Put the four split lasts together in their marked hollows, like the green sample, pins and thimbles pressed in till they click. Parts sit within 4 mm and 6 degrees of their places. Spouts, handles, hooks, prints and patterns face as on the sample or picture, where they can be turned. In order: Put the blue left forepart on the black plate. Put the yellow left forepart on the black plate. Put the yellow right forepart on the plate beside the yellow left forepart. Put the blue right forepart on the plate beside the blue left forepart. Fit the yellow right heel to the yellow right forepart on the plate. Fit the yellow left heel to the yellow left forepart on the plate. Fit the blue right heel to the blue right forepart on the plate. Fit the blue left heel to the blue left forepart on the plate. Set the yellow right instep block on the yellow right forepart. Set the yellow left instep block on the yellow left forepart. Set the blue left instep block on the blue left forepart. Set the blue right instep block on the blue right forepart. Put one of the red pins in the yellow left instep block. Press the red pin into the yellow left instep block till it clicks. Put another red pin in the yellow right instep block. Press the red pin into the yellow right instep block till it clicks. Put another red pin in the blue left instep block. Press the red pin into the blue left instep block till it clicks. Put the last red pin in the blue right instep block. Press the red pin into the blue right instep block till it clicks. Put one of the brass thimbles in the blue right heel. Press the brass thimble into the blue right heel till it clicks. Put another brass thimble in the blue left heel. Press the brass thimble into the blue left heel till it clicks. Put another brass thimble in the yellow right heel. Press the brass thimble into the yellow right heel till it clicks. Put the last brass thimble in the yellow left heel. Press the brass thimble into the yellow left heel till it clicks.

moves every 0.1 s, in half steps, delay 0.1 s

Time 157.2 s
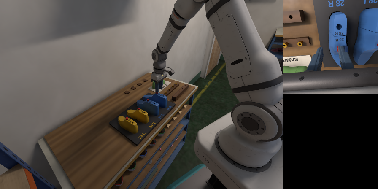C536 R520618424499600500435499424033e551492371

hold
hold
R502510501
R504496501
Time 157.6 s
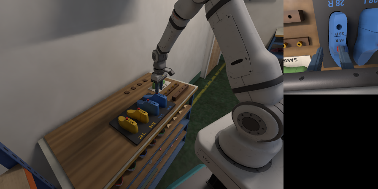C536 R520618424499600499435499424033e551492371

R508482509
R517474520
R529494539
R541526555
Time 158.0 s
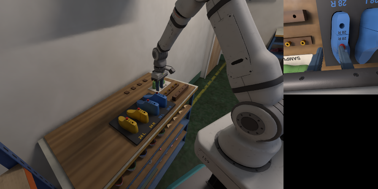C536 R522615427500600500435500424032e553491371

R545550561
R545558557
R536554545
R527546534
